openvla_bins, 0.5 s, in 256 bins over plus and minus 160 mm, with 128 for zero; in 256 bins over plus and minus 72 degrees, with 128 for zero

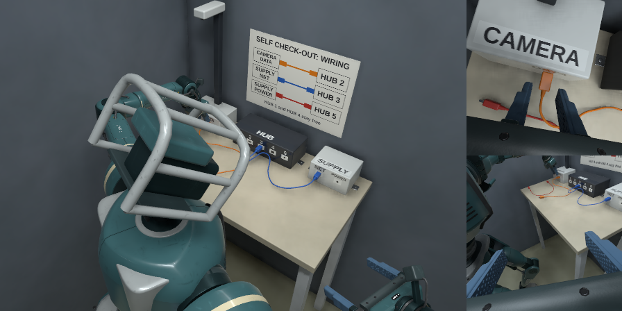R 242 249 779, -49 -22 84, 84 -36 40, 110. L -121 -147 1529, 23 47 85, 82 37 -43, 34. Base. Camera 1808, 3 -77 -64

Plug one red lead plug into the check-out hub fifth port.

128 128 128 128 128 128 255 114 124 126 129 106 110 78 128 128 128
